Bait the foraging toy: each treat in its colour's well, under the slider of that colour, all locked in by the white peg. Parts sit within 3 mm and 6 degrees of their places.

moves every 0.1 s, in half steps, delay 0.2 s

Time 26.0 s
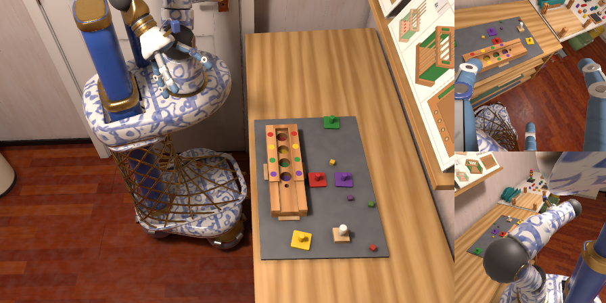C552 R460686450552567447421514441142t500418647i571541647m429541647e452637561

hold
B499499500
B496496500
B492492500
B488488500
B484484500
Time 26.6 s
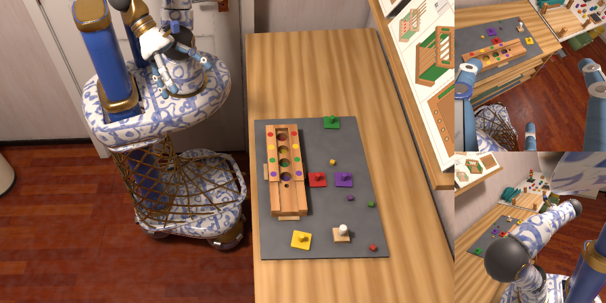C552 R459686449551567447421514441142t500418647i571541647m429541647e451637559

B480480500
B477476500
B474473500
B471471500
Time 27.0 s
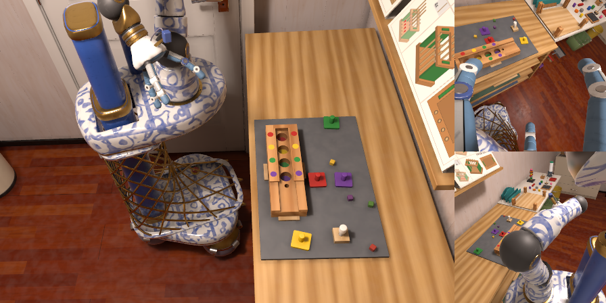C552 R454686440551567447421514441142t500418647i571541647m429541647e447637552

B468469500
B466467500
B465465500
B464464500
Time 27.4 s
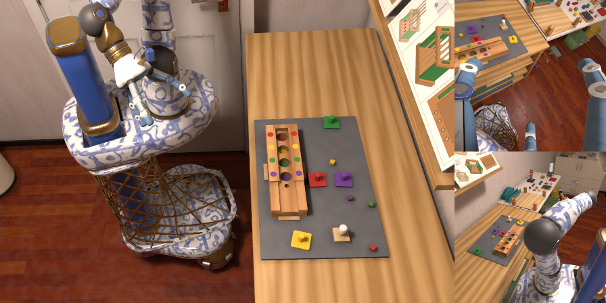C552 R445686421552567447421514441142t500418647i571541647m429541647e437637532

B463463500
B463463500
B463463500
B464463500
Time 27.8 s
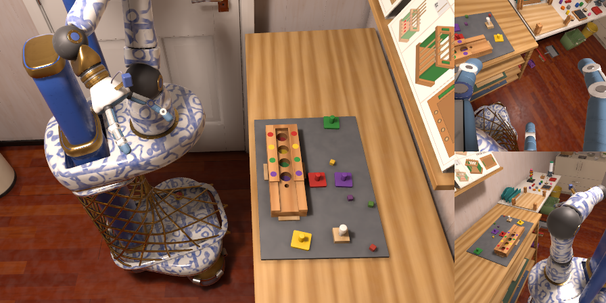C552 R436686404552567447421514441142t500418647i571541647m429541647e429637517

B465464500
B466466500
B468469500
B471471500
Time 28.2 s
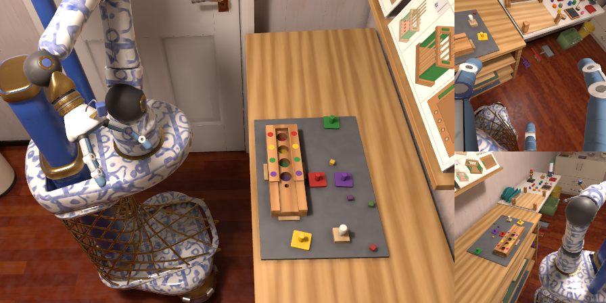C552 R426686384552567447421514441142t500418647i571541647m429541647e420637497

B474474500
B477477500
B480480499
B484483499
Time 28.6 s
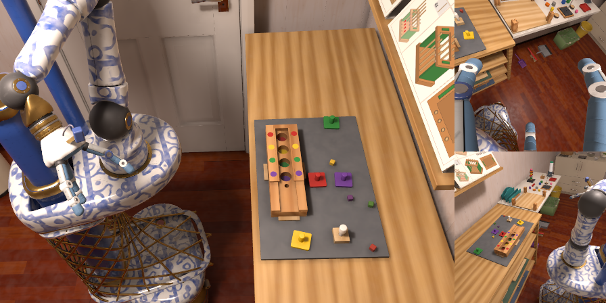C552 R419686369552567447421514441142t500418647i571541647m429541647e411637481

B488488500
B492492501
B496496500
hold
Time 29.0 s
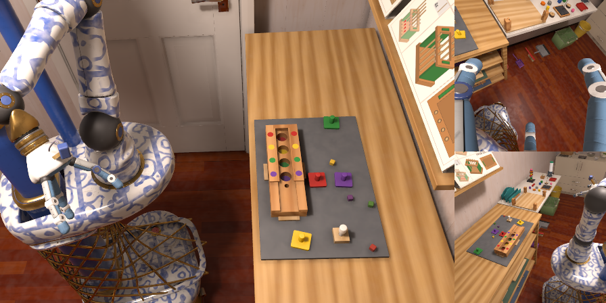C552 R415686361552567447421514441142t500418647i571541647m429541647e407637472

hold
hold
hold
hold
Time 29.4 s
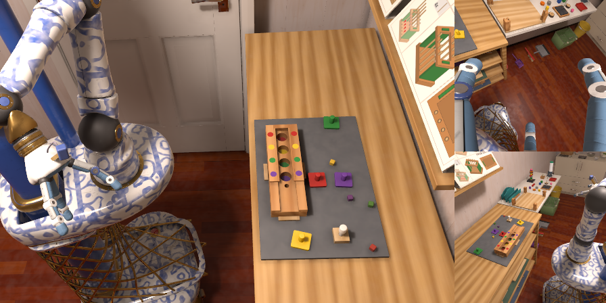C552 R414686360551567447421514441142t500418647i571541647m429541647e406637471

hold
R515520495t500503500i497499500m503499500
R525536492t500509500i493496500m507496500
R519528494t500512500i490494500m510494500
Rt500510500i491494500m509494500
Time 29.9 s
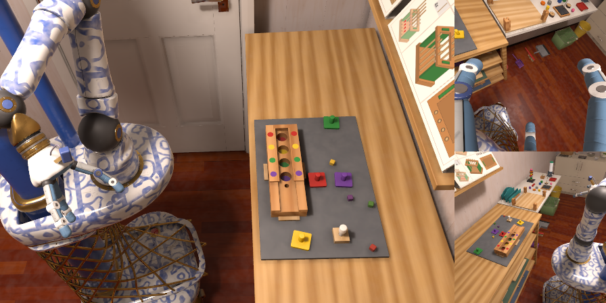C552 R416689360552567447421514441142t500420647i569540647m431540647e406637470

Rt500508500i491495500m509495500
Rt500506500i491495500m509495500
Rt500505500i491495500m509495500
Rt500505500i491495500m509495500
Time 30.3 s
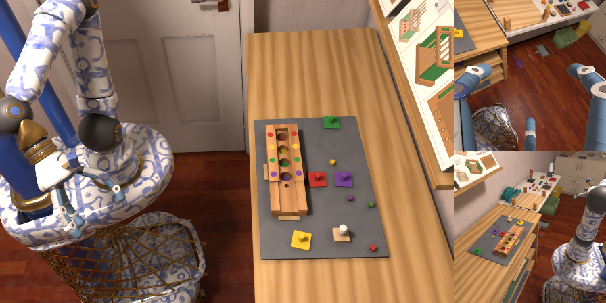C552 R418692359551567447421514441117t500433647i557533647m443533647e405637470

Rt500507500i491495500m509495500
R504504498502500500500t500508500i491494500m509494500
R510510499508498503500t500508500i490494500m510494500
R516518498512496505500t500508500i490494500m510494500e484492480
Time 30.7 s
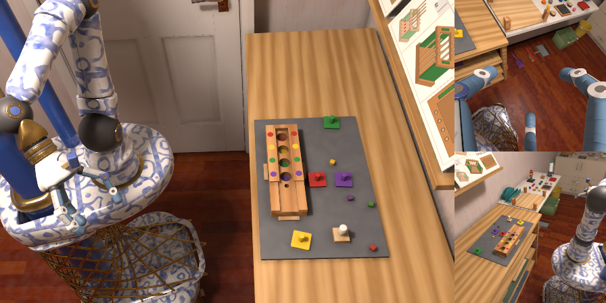C552 R418692359551567447421514441095t500441647i547527647m453527647e405637470

R521524494515494507500t500508500i490494500m510494500e472488473
R527530493519494510500t500508500i489494500m511494500e471486463
R535536491523494514500t500510500i489494500m511494500e472484453
R543542490524492520500t500512500i494497500m506497500e473482443
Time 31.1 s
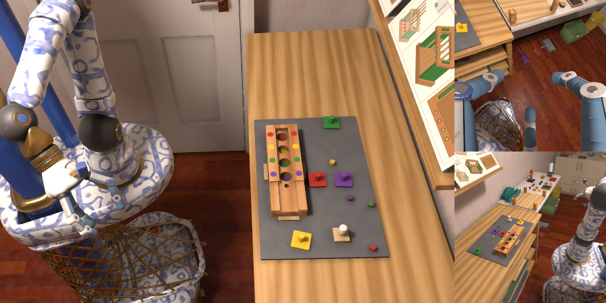C552 R421696358550574456422517440071t500451647i535520647m465520647e402635466

R551544489522490524500t500512499i495497499m505497499e480482434
R562546486520490526500t500513499i496498499m504498499e489484427
R572548485513490529500t500503499i494496498m506496498e499488422
R584548486507490533500t500510497i483490494m517490494e512490419
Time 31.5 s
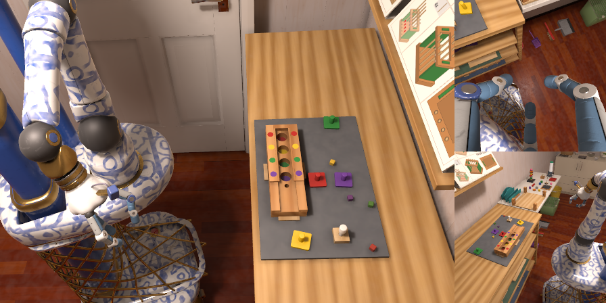C552 R431706356540588472423515438049t500464647i527515647m473515647e397631454

R599544489501488532500t500503500i500500501m500500501e528492420
R617544493493486529500t500506499i496498499m504498499e547498424
R634544503485484527500t500499502i508505503m492505503
R651542516480480522500
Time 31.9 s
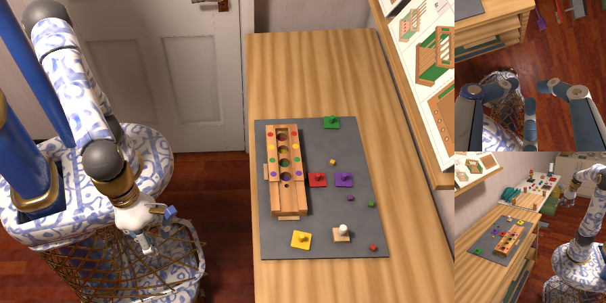C552 R450716354519596479427500432030t500472645i518510645m482510645e400629436

R667540536474476516500t500499501e586514462
R677538559471474507500e596520485
R683538586472472499500
R680540610473470491500
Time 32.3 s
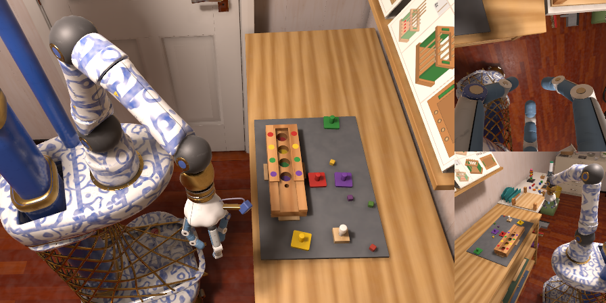C552 R483725358508594467440478423039t500472647i524514647m476514647e416631424

R672542633477466488500
R656542655481466484500
R637542668486466481500
R614540676490466481500e558534564
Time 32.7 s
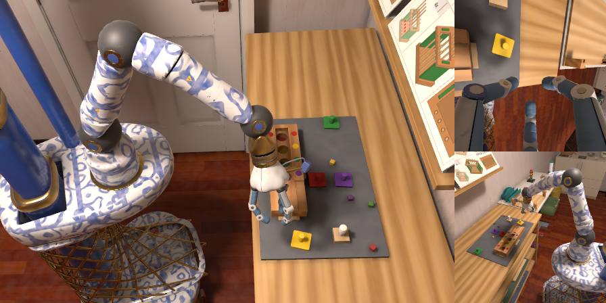C552 R521734383521586453457465417040t500472646i524514647m476514647e438637427

R592540675494466481500e546532563
R571536665498470482500e536530564
R550534651500472484500e526528561
R534528630501476488500
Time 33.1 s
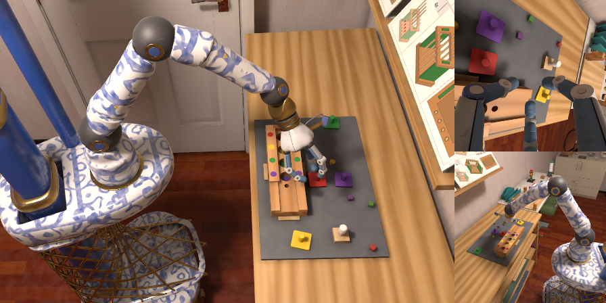C552 R545743420543578455473464411040t500472646i524514647m476514647e452645440

R520522602503482490500
R511516571503488494500
R506510541502492496500
R502504516
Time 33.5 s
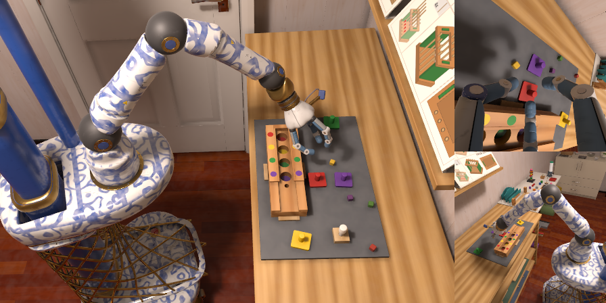C552 R552748446555575463484466407040t500472646i524514647m476514647e456650452

R500500502
hold
hold
hold
hold
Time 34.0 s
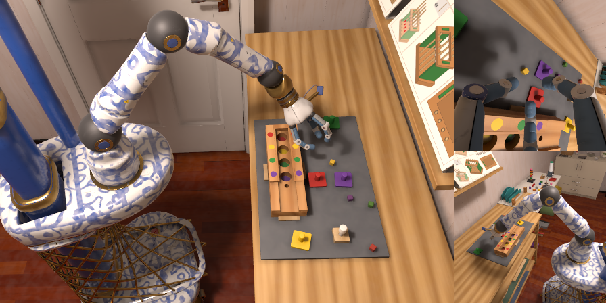C552 R553749450557574465486467407040t500472646i524514647m476514647e456652455

R509514493t500505500i496497500m504497500
R521530488
R532546483i496497500
R538554480t500503499i495497498m505497498
R538552478t500501500i499500500m501500500e541544496
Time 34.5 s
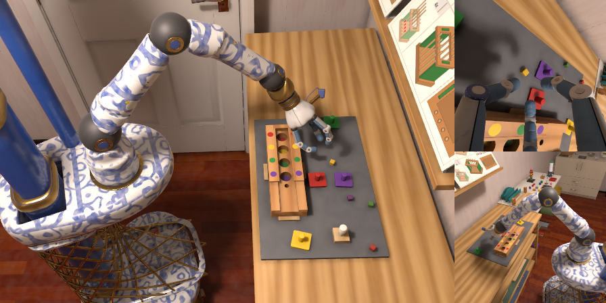C552 R555752449557574465486467407034t500476646i522512647m478512647e459654455

R534546479e535540493
R526534484i501501501e525530494
R517522490
R509512495
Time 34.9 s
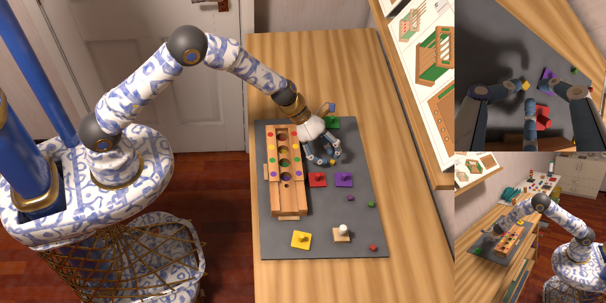C552 R563763444557574464486466407028t500478646i519511646m481511646e467663455

hold
hold
hold
Rt500504500i495497500m504498500
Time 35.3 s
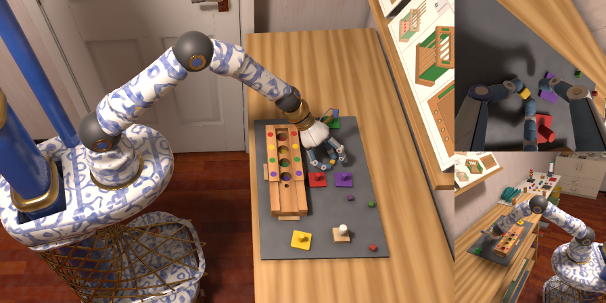C552 R565766443557574465486467407029t500478646i520511647m480511647e470666454

hold
Rt500504500m504497500
Rt500504501i495497500m504497500
Rt500502501i499499500m502499500
Rt500503499i495497498m505497498
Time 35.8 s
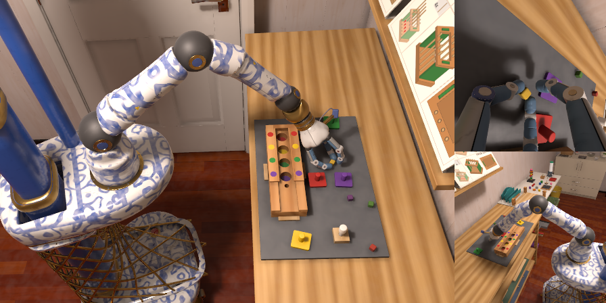C552 R565766443557574465486467407020t500482646i515509647m484509647e470666454

Rt500504498i494497497m506496497
Rt500505497i493496497m507496497
R496488502502498500500t500505498m505496498
R488468503502492502500i498499499m504495498
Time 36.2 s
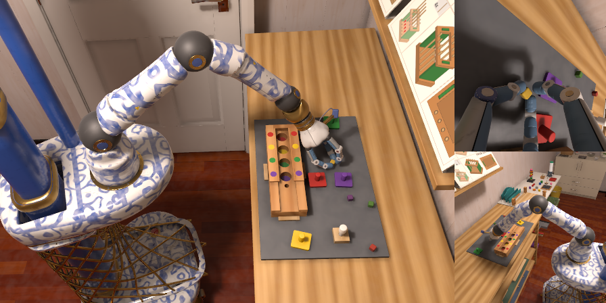C552 R565766443557574465486467407013t500484646i510506645m487508646e470666454

R463452509504482504500
R430444517505470511500
R405446523507462515500
R391452526506456517500
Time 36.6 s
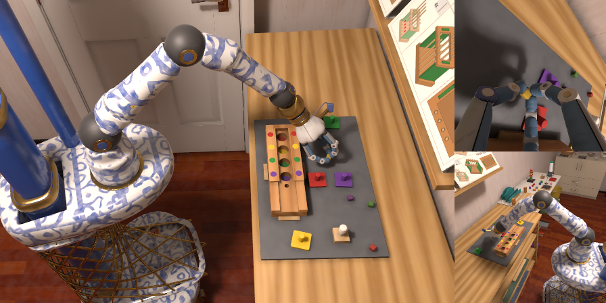C552 R560759444558576472496468405010t500485646i507504644m488509646e465660452

R391468528504456516500
R399486527502458516500
R424506521503466514500m503494497
R453522514501478510500
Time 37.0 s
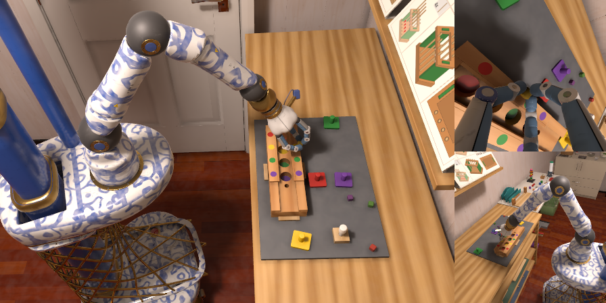C552 R535751451555584494532473409010t500485646i507504644m488509646e445641440

R477526508501488506500
R492516503
hold
hold
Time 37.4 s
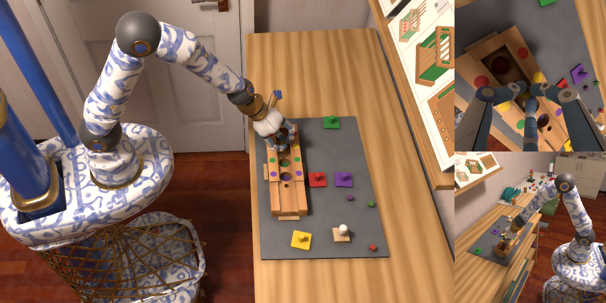C552 R529754454551586501542475413010t500485646i507504644m487508646e444640438

hold
R500508500500500502500
R500516498
R502518498498500502500
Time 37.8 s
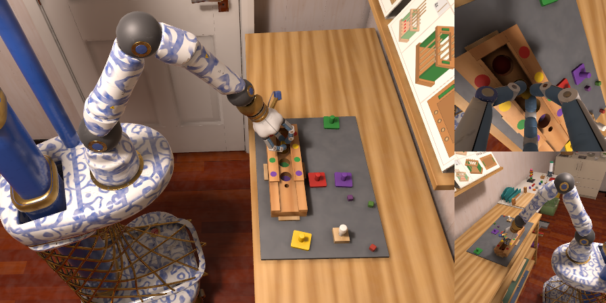C552 R529755453551586501543476413010t500485646i507504644m487508646e444640438

R500514500
Rm503494498e506504499
R500502500
hold
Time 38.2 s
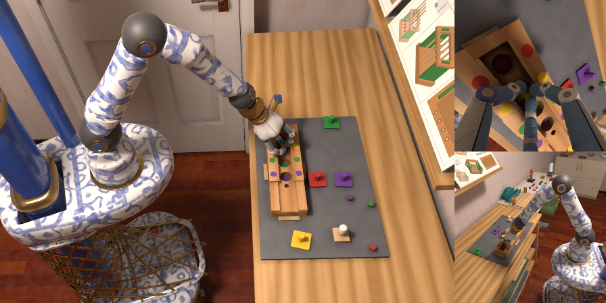C552 R529758453550587500543475413010t500485646i507504644m487508646e447642439

hold
Rt500503498m503495498
Rt500501499m501498499
Rt500499500m499500500
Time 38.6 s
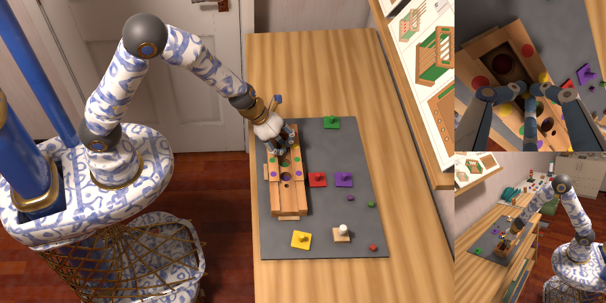C552 R529758453550587500543475413010t500485646i507504644m487508646e447642439

Rt500499500i501501500m499501500
Rt500498500i502501500m498501500
Rt500498500i503502500m498501500
Rt500497500i504502500m497502500
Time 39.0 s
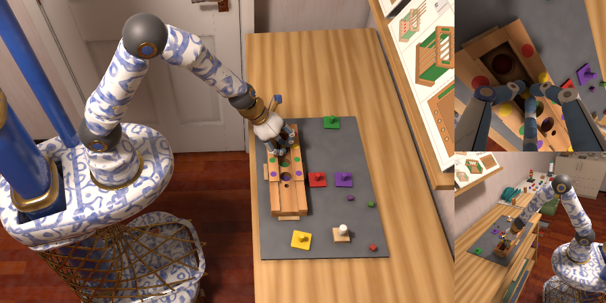C552 R529758453550587500543475413013t500483646i507504644m485509647e447642439

Ri506503501m498501500
Ri506504502
Ri506503502
Ri504502502
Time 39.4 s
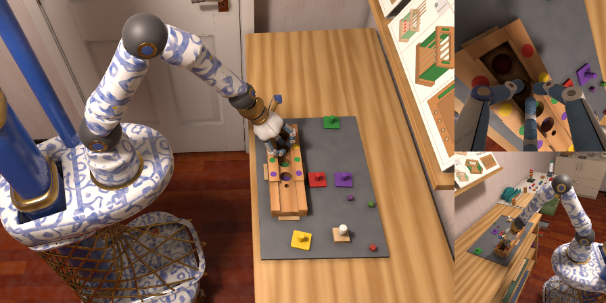C552 R529758453550587500543475413020t500480646i512507644m483510647e447642439

hold
Ri502501501
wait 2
R505482490500500498500t500494500i505503500m495503500
R512464477501500494500t500492500i507504500m493504500
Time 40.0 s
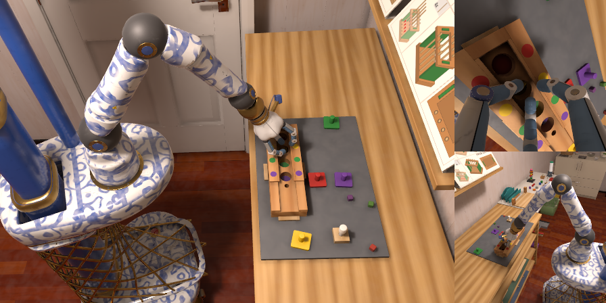C552 R529758453550587500543475413024t500480646i517510646m483510647e447642439

R529464445501498488500m494503500
R548476418502498482500
R562490401500498480500
R566496402500496480500
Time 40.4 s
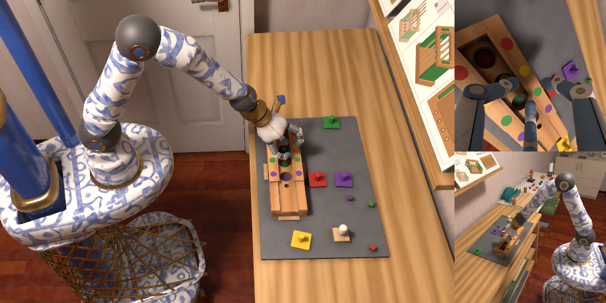C552 R534752445555583501542473413038t500472646i523513646m477514647e445640435

R574500401500496478500
R580508399500496478500
R581520413500496480500
R577530431500498484500
